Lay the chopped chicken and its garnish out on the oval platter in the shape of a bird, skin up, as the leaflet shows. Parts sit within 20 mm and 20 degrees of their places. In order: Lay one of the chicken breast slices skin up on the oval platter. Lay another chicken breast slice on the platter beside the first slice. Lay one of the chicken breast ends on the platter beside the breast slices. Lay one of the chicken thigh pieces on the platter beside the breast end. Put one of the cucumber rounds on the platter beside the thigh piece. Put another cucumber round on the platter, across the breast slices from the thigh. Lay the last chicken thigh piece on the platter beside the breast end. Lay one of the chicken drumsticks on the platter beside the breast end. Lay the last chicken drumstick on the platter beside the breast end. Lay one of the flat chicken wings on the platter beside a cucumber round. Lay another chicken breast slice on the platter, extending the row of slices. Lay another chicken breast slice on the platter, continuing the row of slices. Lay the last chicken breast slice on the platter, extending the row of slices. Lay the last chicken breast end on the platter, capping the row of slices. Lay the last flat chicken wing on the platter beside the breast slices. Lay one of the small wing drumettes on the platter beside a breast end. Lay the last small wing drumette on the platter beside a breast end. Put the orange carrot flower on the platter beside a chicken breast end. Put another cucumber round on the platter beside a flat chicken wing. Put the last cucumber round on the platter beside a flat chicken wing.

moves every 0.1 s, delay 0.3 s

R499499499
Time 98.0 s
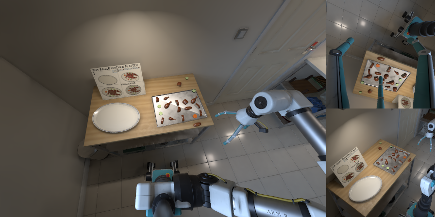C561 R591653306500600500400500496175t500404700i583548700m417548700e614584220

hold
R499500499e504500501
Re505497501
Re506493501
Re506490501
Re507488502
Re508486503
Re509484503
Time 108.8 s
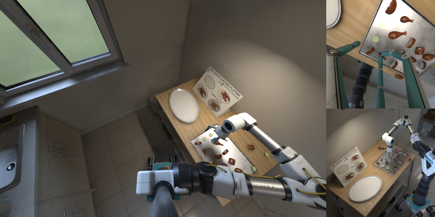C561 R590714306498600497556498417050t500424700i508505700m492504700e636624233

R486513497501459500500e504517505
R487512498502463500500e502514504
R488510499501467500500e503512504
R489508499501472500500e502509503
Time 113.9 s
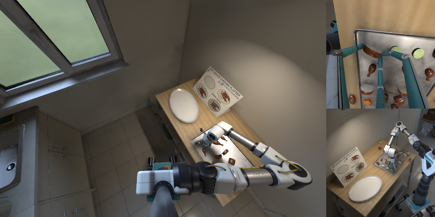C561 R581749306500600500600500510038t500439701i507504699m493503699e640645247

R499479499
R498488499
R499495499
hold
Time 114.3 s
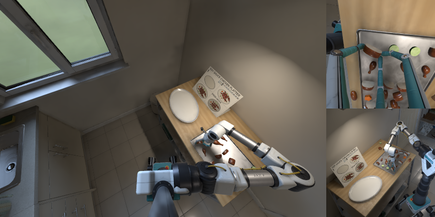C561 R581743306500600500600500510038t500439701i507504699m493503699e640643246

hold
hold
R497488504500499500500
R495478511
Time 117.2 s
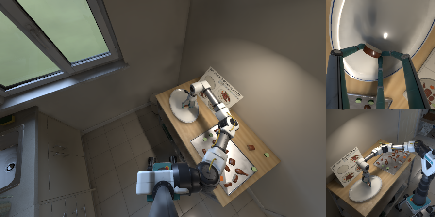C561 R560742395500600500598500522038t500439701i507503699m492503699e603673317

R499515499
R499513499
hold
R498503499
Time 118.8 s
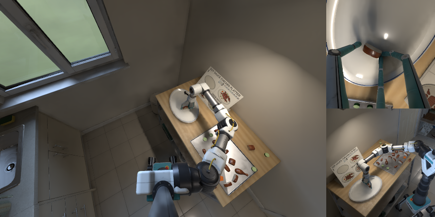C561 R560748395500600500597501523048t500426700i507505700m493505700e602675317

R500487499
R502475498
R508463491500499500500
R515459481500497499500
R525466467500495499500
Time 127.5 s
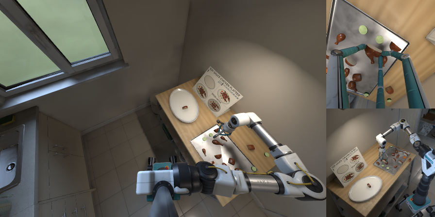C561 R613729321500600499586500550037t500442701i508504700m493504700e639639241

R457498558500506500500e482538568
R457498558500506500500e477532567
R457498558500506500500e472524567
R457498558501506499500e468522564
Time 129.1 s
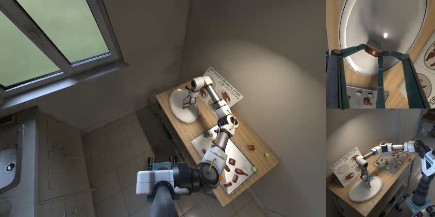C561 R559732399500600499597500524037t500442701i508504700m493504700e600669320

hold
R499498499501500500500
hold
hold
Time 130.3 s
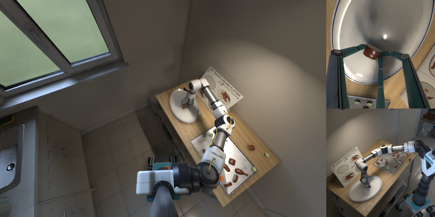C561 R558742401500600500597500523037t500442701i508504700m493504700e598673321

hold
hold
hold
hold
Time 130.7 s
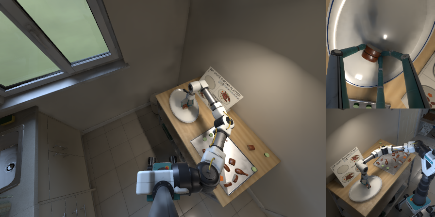C561 R558745401500600500597500523037t500442701i508504700m493504700e597675320

R500499498
R500499497
hold
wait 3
Rt500491499i499501499m499501500
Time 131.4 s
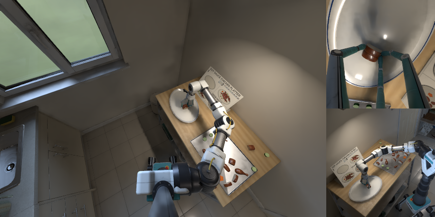C561 R558745401500600500597500523037t500442701i508504700m493504699e598675320

Ri499502499m498502500
Rt500491499i499503499m498503500
Rt500495500i500501500m499501500
Rt500496500m501499500
Rt500496500i501499501
Rt500495500
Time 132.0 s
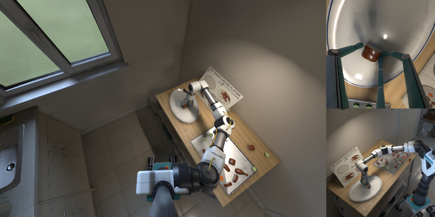C561 R558746400500600500597500523044t500433700i507505699m492505699e598675320

hold
Rt500496500i500499500
Rt500498500
hold
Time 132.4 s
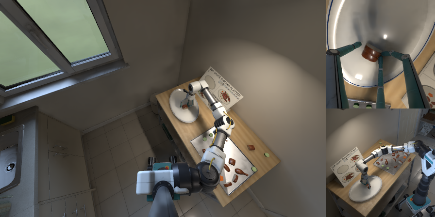C561 R558746400500600500597500523048t500427700i508505700m492505699e598675320

hold
R500487499
R503476498
R512466490
R523466479500499500500
R535472468500498500500
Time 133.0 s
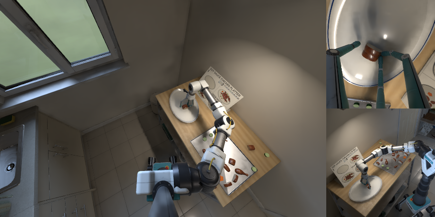C561 R558744400500600500597500523049t500424700i508504700m493504699e598675320

R544482460500497500500
R547491455
R548496454499498500500
R548498453499497500500
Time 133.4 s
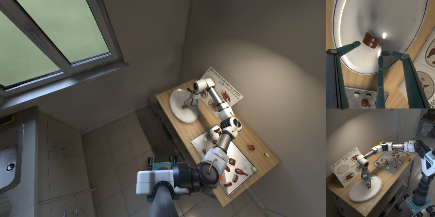C561 R567734394500600501597500524049t500424700i508504700m493504699e605670316

R548498453
R548499453499497500500
R548499453
R549498453500497500500
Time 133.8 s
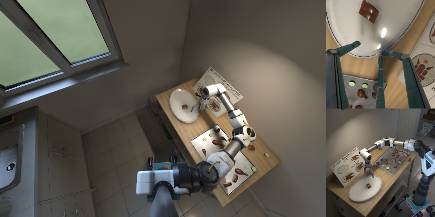C561 R583733379500600501596500527049t500424700i508504700m493504699e620668300

R548498453500497500500
R548498453
R548498454499498500500
R548499454499498500500
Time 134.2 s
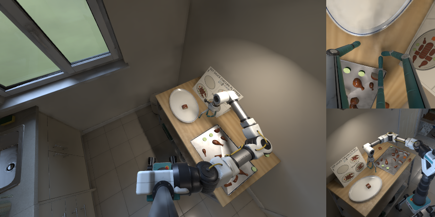C561 R599733364500600501595500530049t500424700i508504700m493504699e631664283

R548501455499497500500
R543505458500497500500
R537509464
R525512475500498500500
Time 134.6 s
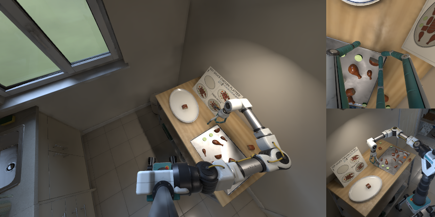C561 R616733349500600500595500532049t500424700i508504700m493504699e637655264

R513513486
R505509494
R501505497
hold
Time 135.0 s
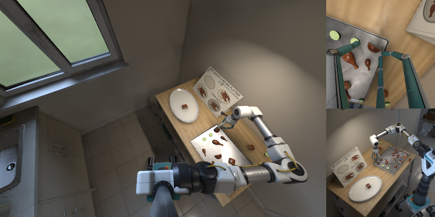C561 R627736338500600500594500535049t500424700i508504700m493504699e639647252

hold
hold
hold
hold
R498498500
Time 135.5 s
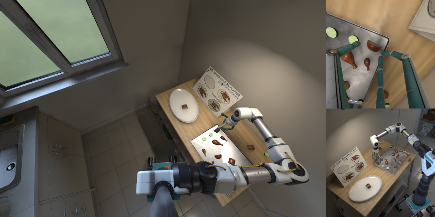C561 R628739337500600500593500536049t500424700i508504700m493504699e639646250

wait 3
R499498499
hold
hold
R499505500500499500500
R499513500500498500500
R499520500
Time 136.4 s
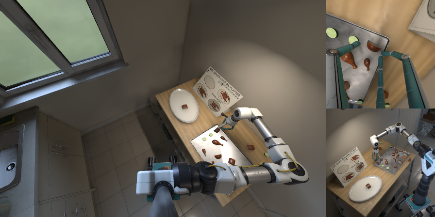C561 R628739337500600500593500536049t500424700i508504700m493504699e639646251

R499522500
R499520500
R499515499
R499508499
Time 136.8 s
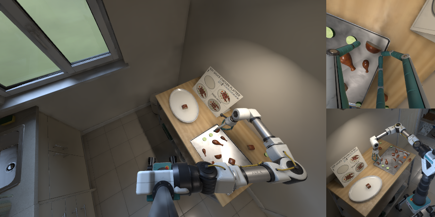C561 R628743338500600500593500537049t500424700i508504700m493504699e639647252

R499503499
hold
hold
hold
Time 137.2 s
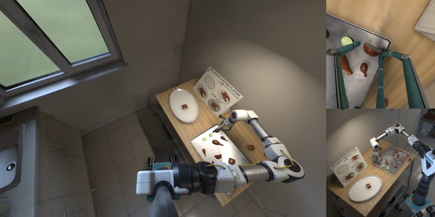C561 R628748338500600500593500537049t500424700i508504700m493504699e639649253

Rt500507501
Rt500509501
Rt500509501
Rt500509501
Rt500508501
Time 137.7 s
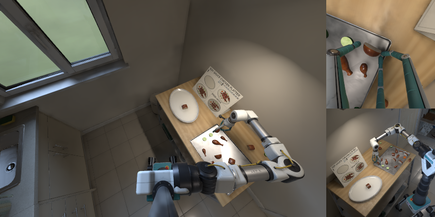C561 R628749338500600500593500537047t500428700i508504700m493504699e639649253

Rt500507500
Rt500505500
hold
Rt500505499i499498499
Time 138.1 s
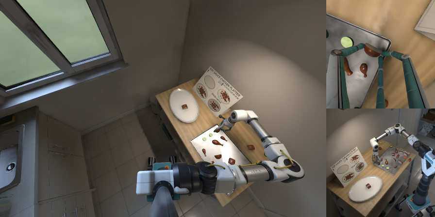C561 R628749338500600500593500537039t500439702i508505700m493504699e639649253

Ri499497498
Rt500504500i499495498
Ri499494498
Ri498493499
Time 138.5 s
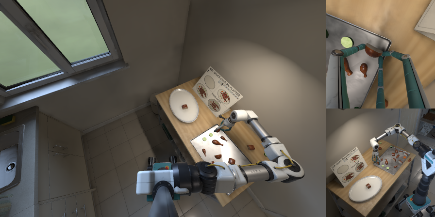C561 R628749338500600500593500537038t500442701i508506700m493504699e639649253

hold
R499495499
R499490499
R499482499
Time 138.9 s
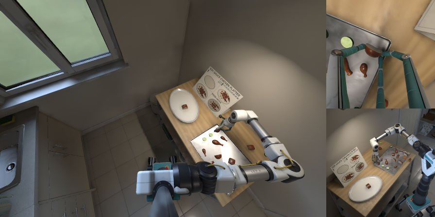C561 R628749338500600500593500537038t500442701i508504699m493504699e639649253

R499474499
R498474499
hold
hold
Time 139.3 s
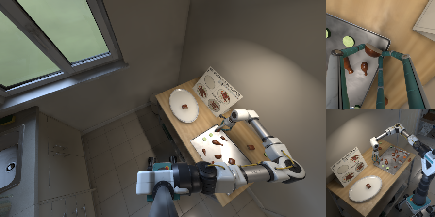C561 R628745338500600500593500537037t500441701i507504699m493504699e639648253

R499497499
hold
hold
hold
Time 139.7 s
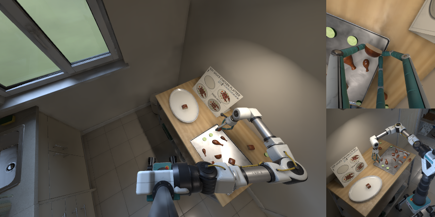C561 R628740338500600500593500537037t500441701i507504699m493504699e639647251

R496488501
R491479505500501500500
R479474514500502500500
R466477524500503500500
R456484533500503499500
R450491538500503499500
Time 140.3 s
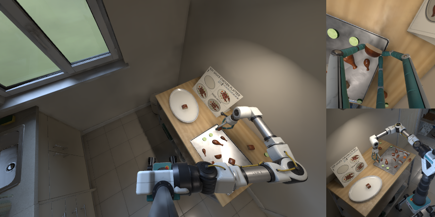C561 R627736339500600500593500537037t500441701i507504699m493504699e639647252

R448495539500503499500
R447497539500503500500e485526551
R447498540500503500500
R446498540501503500500
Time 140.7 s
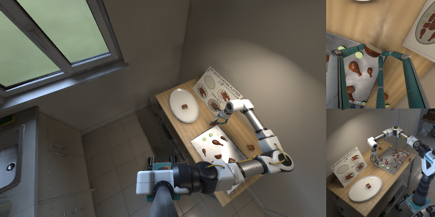C561 R613732350500600500594500533037t500441701i507504699m493504699e638654262

R446499540501503500500
R446498539501503500500
R447498539500503500500
R446498539501503500500
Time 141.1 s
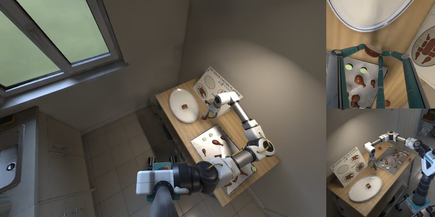C561 R595732363500600500595500530037t500441701i507504699m493504699e632663280

R447499539501503500500
R448501538501503500500
R453504534501503500500
R460509529500503500500
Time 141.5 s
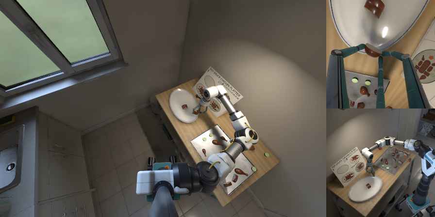C561 R578732377500600500596500527037t500441701i507504699m493504699e622669297

R472512519
R484513510
R493509503501501500500
hold
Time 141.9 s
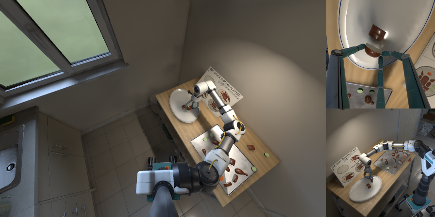C561 R563734388500600500597500523037t500441701i507504699m493504699e610672311

R498500499501500500500
hold
hold
hold
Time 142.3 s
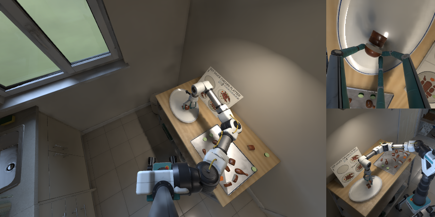C561 R561737390500600500598500522037t500441701i507504699m493504699e607673314

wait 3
R500499498
hold
hold
R499498499
hold
